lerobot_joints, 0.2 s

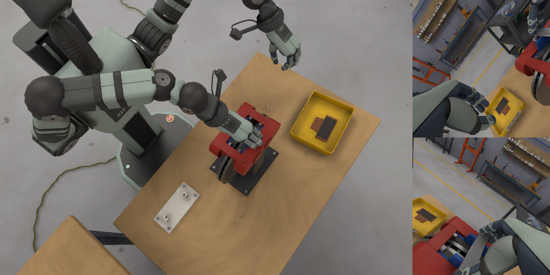R joints 156 -11 48 85 29 -28 26, 510 122 309, 0 29 -96, 100 1 0, 75, tips 12 -4 105, 18 84 106, 3 84 105, -10 81 102. L joints 162 50 52 97 77 -20 -48, 481 321 348, 1 1 -100, -100 0 -1, 15, tips 13 -26 105, 18 -53 105, 4 -53 105, -10 -53 102. Torso joints 601. Base. Camera 671 -116 1010, -31 21 -93, 77 62 -12
{"right_j1.pos": 155.5, "right_j2.pos": -10.8, "right_j3.pos": 48.0, "right_j4.pos": 84.6, "right_j5.pos": 28.9, "right_j6.pos": -27.5, "right_j7.pos": 25.6, "right_grip.pos": 94, "right_thumb_x.pos": 12.1, "right_thumb_y.pos": -4.2, "right_thumb_z.pos": 104.6, "right_index_x.pos": 17.7, "right_index_y.pos": 84.0, "right_index_z.pos": 105.7, "right_middle_x.pos": 3.2, "right_middle_y.pos": 83.6, "right_middle_z.pos": 105.4, "right_ring_x.pos": -10.5, "right_ring_y.pos": 81.3, "right_ring_z.pos": 102.3, "left_j1.pos": 161.9, "left_j2.pos": 49.7, "left_j3.pos": 51.5, "left_j4.pos": 97.1, "left_j5.pos": 76.8, "left_j6.pos": -19.6, "left_j7.pos": -48.1, "left_grip.pos": 19, "left_thumb_x.pos": 12.8, "left_thumb_y.pos": -25.7, "left_thumb_z.pos": 104.9, "left_index_x.pos": 17.7, "left_index_y.pos": -53.1, "left_index_z.pos": 104.9, "left_middle_x.pos": 3.9, "left_middle_y.pos": -53.2, "left_middle_z.pos": 105.5, "left_ring_x.pos": -10.1, "left_ring_y.pos": -53.1, "left_ring_z.pos": 102.1, "t1.pos": 600.9, "forward.pos": 0.0, "left.pos": 0.0, "turn_left.pos": 0.0}

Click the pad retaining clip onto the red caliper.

{"right_j1.pos": 158.9, "right_j2.pos": -8.4, "right_j3.pos": 47.9, "right_j4.pos": 83.3, "right_j5.pos": 29.3, "right_j6.pos": -32.6, "right_j7.pos": 23.7, "right_grip.pos": 99, "right_thumb_x.pos": 12.1, "right_thumb_y.pos": -7.1, "right_thumb_z.pos": 104.1, "right_index_x.pos": 17.7, "right_index_y.pos": 86.9, "right_index_z.pos": 105.1, "right_middle_x.pos": 3.2, "right_middle_y.pos": 88.1, "right_middle_z.pos": 105.4, "right_ring_x.pos": -10.5, "right_ring_y.pos": 86.7, "right_ring_z.pos": 102.3, "left_j1.pos": 162.0, "left_j2.pos": 49.7, "left_j3.pos": 51.6, "left_j4.pos": 97.3, "left_j5.pos": 76.9, "left_j6.pos": -19.6, "left_j7.pos": -48.0, "left_grip.pos": 19, "left_thumb_x.pos": 12.7, "left_thumb_y.pos": -25.7, "left_thumb_z.pos": 104.9, "left_index_x.pos": 17.7, "left_index_y.pos": -53.5, "left_index_z.pos": 105.4, "left_middle_x.pos": 3.9, "left_middle_y.pos": -53.3, "left_middle_z.pos": 105.4, "left_ring_x.pos": -10.1, "left_ring_y.pos": -53.2, "left_ring_z.pos": 102.1, "t1.pos": 600.9, "forward.pos": -0.1, "left.pos": 0.0, "turn_left.pos": 0.0}
